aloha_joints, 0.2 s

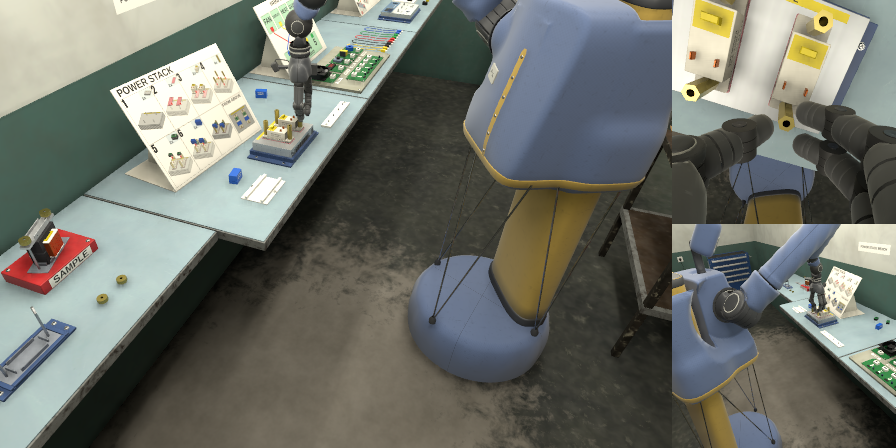R joints 135 26 -139 116 -50 25 -88, 697 -166 929, -1 0 -100, -19 -98 0, 17, tips 0 -20 177, 15 19 178, -15 19 178. Torso joints 562. Base. Camera 751 1184 1579, -10 -77 -63, -99 11 3
[2.354, 0.450, -2.432, 2.018, -0.879, 0.444, -1.536, 0.11, 0.000, -0.020, 0.177, 0.015, 0.019, 0.178, -0.015, 0.019, 0.178, 0.562, 0.000, 0.000, 0.000]

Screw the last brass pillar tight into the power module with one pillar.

[2.381, 0.429, -2.480, 2.021, -0.826, 0.458, -1.964, 0.11, 0.000, -0.020, 0.177, 0.015, 0.019, 0.178, -0.015, 0.018, 0.178, 0.563, 0.000, 0.000, 0.000]
